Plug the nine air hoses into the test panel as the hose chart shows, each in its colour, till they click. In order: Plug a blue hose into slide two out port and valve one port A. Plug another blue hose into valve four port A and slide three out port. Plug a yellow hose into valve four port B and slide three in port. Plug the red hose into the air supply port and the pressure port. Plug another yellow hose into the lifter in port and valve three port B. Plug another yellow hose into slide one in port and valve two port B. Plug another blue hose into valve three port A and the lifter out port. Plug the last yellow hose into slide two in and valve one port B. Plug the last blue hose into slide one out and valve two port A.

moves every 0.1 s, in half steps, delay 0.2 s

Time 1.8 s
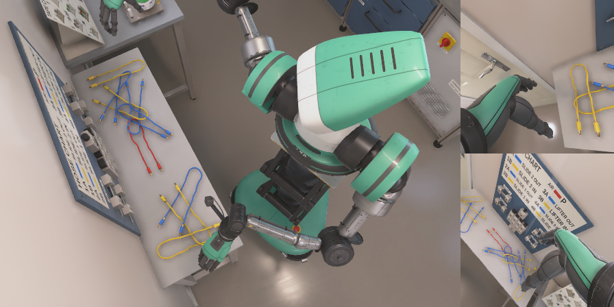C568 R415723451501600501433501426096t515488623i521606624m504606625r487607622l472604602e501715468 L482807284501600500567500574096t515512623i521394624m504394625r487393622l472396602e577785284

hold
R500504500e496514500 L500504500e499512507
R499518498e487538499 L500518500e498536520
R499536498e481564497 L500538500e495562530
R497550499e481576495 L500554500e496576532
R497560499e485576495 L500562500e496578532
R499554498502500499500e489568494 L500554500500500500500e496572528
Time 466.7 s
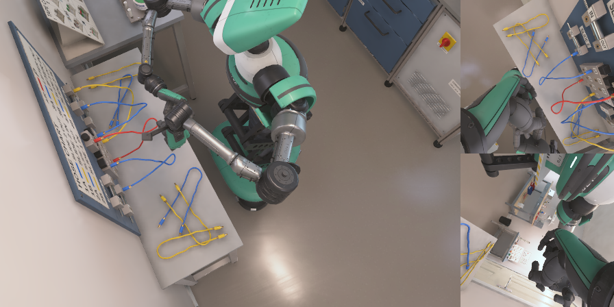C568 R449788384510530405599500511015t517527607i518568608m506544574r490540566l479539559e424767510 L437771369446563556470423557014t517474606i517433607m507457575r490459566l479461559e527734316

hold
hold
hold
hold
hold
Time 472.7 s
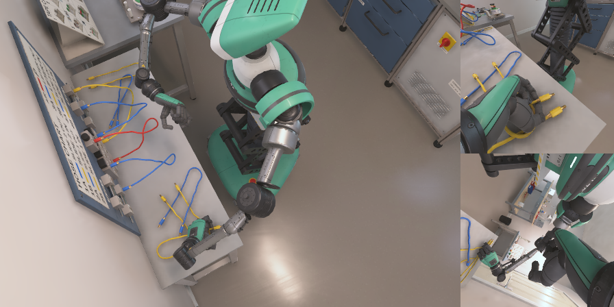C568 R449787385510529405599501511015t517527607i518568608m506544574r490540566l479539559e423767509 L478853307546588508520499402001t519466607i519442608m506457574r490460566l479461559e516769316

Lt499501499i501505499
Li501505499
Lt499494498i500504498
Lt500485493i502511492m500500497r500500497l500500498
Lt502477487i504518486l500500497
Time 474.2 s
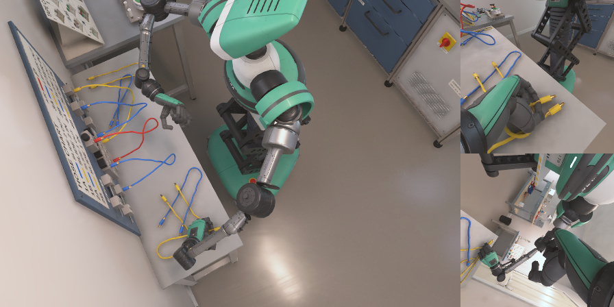C568 R449787385510529405599501511015t517527607i518568608m506544574r490540566l479539559e423767509 L478853307547588508520499402000t519464605i519448607m507456565r490459558l479460552e516770316

hold
R501498497 L501498502502502499500r500499499l500499499e494494502
R506486478 L501466502500506500500r500498499
R512472456 L496428502496512500500
R517462437 L489404500488524498500
R519458430 L483404501481538495500
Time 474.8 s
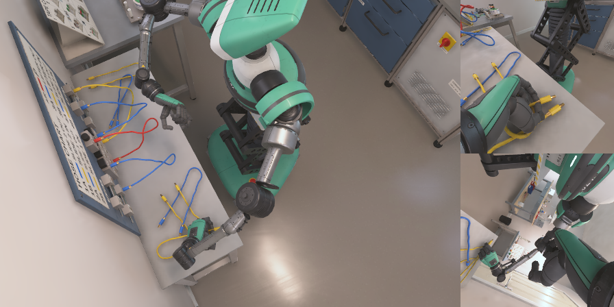C568 R449786382510529405599501511015t517527607i518568608m506544574r490540566l479539559e422766505 L478849307547588507517498401000t519464605i519448607m507455563r490457556l478458551e518764314

R516464439499502498500 L482412503469544493500
R510474457 L482422503459542495500
R504486479 L484430504452538498500
L486436503448534504500
R500498500500500500500 L488442503446532509500e514440503
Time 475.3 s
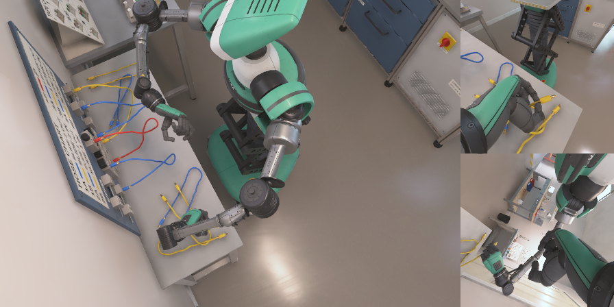C568 R453778368510529405599500510015t517527607i518568608m506544574r490540566l479539559e418763492 L474827306546584470485474405000t519464606i519448607m507455563r490457556l478458551e518749314

L488444503447532513500e522454502
L486436503454534515500e526464500
L484430504460538514500e528472499
L481416501475544508500
L481412501487548501500
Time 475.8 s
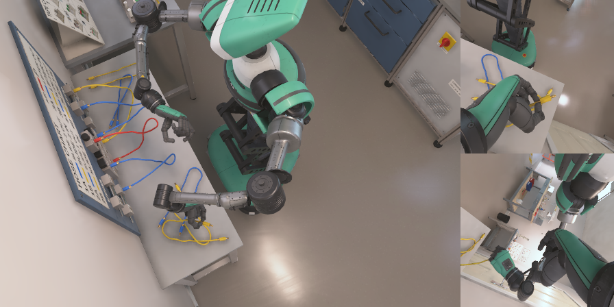C568 R453777367510529405599500510015t517527607i518568608m506544574r490540566l479539559e418763492 L468809305519562424464432436000t519464606i519448607m507455563r490457556l478458551e524738314

L479406502494550496500
L479408502496550495500
L479408502496550495500e523464508
L479408502496550495500e526460511
L479406502495550498500e528464510
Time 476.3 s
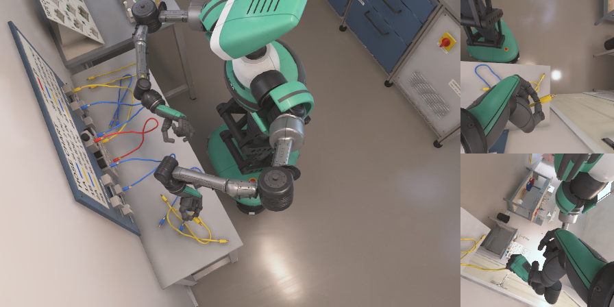C568 R453777367510529405599500510015t517527607i518568608m506544574r490540566l479539559e418763492 L462786305485556419441429462000t519464606i519448607m507455563r490457556l478458551e530730315

L478408500495550498500e529474507
L480406499495550498500e531478507
L480408499495550498500
L478406500494550500500
L478406500493550499500
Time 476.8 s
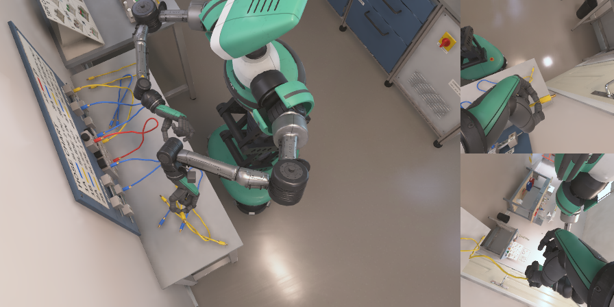C568 R453777367510529405599500510015t517527607i518568608m506544574r490540566l479539559e418763492 L456765306455554429430429491000t519464606i519448607m507455563r490457556l478458551e537723317

L479406502493552494500
L481406506492552490500
L482406514489554489500
L484404524487558488500
L488404535485560489500
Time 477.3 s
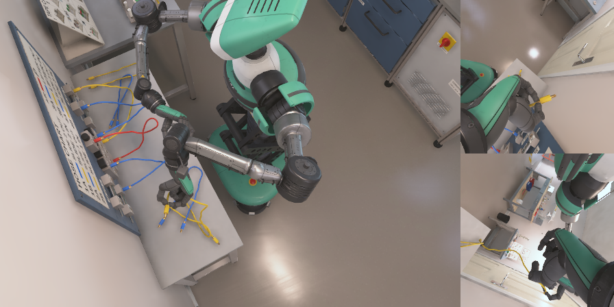C568 R453777367510529405599500510015t517527607i518568608m506544574r490540566l479539559e418763492 L450741307430553452431433526000t519464606i519448607m507455563r490457556l478458551e542720319

L490406543484562493500
L492408549488562498500
L493408552493562503500
L494408554499562509500e516490507
L494410554505564511500e511490506
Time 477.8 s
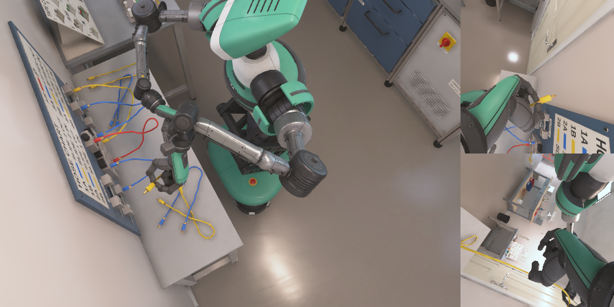C568 R453777367510529405599500510015t517527607i518568608m506544574r490540566l479539559e418763492 L446718318417554487452442565000t519464606i519448607m507455563r490457556l478458551e544716321

L494410554509564511500
L494410554512562508500
L492412553514560507500
L491416551513558505500
L492430542511550506500
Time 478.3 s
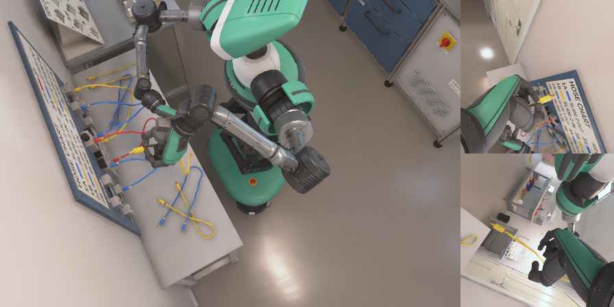C568 R453777367510529405599500510015t517527607i518568608m506544574r490540566l479539559e418763492 L445695334419546535496435576000t519464606i519448607m507455563r490457556l478458551e543713323

L496446532508536503500
L499472518505520502500
hold
hold
hold
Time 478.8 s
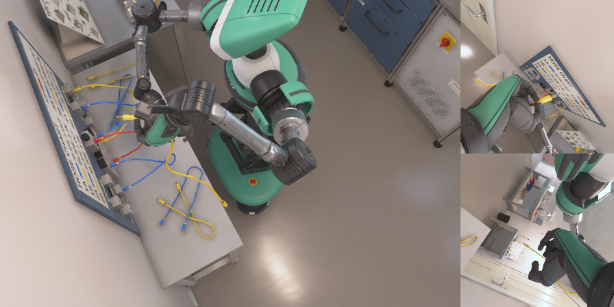C568 R453777367510529405599500510015t517527607i518568608m506544574r490540566l479539559e418763492 L444681343434541563521430568000t519464606i519448607m507455563r490457556l478458551e536709326

hold
hold
hold
hold
L500500500
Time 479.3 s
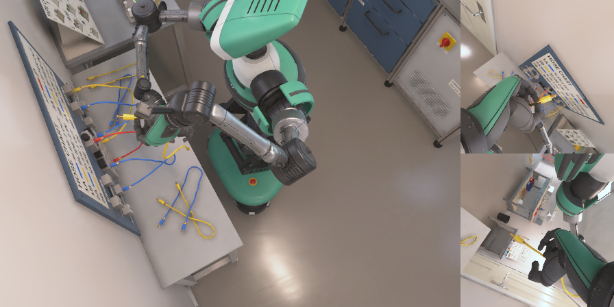C568 R453777367510529405599500510015t517527607i518568608m506544574r490540566l479539559e418763492 L444681343433540563521430568000t519464606i519448607m507455563r490457556l478458551e536709326

hold
hold
hold
hold
hold
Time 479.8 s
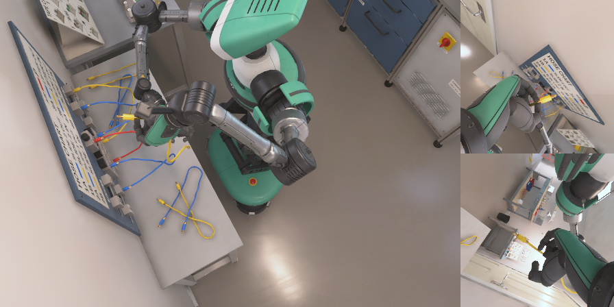C568 R453777367510529405599500510015t517527607i518568608m506544574r490540566l479539559e418763492 L444681343433540563521430568000t519464606i519448607m507455563r490457556l478458551e536709326

hold
hold
hold
hold
hold
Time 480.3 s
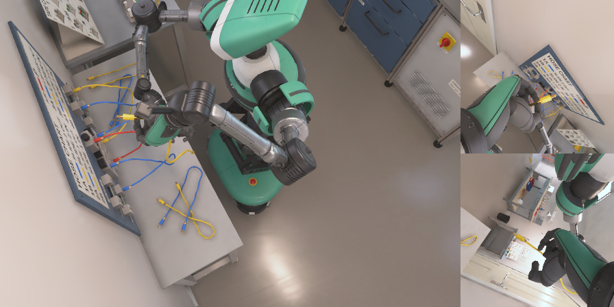C568 R453777367510529405599500510015t517527607i518568608m506544574r490540566l479539559e418763492 L444681343433540563521430568000t519464606i519448607m507455563r490457556l478458551e536709326

hold
hold
hold
hold
hold
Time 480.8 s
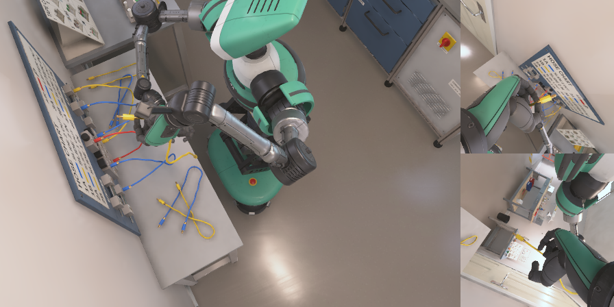C568 R453777367510529405599500510015t517527607i518568608m506544574r490540566l479539559e418763492 L444681343433540563521430568000t519464606i519448607m507455563r490457556l478458551e536709326

hold
hold
hold
hold
hold
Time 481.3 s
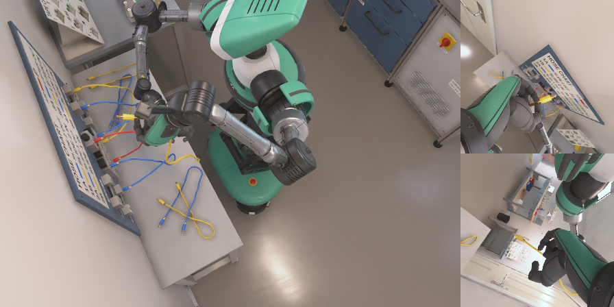C568 R453777367510529405599500510015t517527607i518568608m506544574r490540566l479539559e418763492 L444681343433540563521430568000t519464606i519448607m507455563r490457556l478458551e536709326

hold
hold
hold
hold
hold
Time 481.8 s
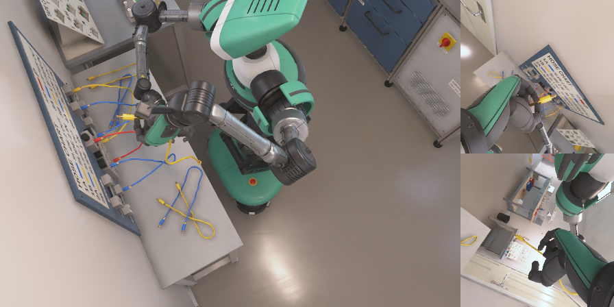C568 R453777367510529405599500510015t517527607i518568608m506544574r490540566l479539559e418763492 L444681343433540563521430568000t519464606i519448607m507455563r490457556l478458551e536709326

hold
hold
hold
hold
hold
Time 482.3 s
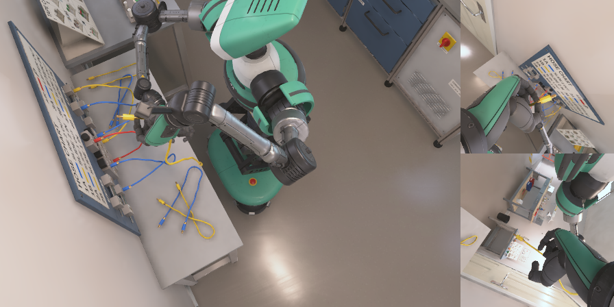C568 R453777367510529405599500510015t517527607i518568608m506544574r490540566l479539559e418763492 L444681343433540563521430568000t519464606i519448607m507455563r490457556l478458551e536709326

hold
hold
hold
hold
hold
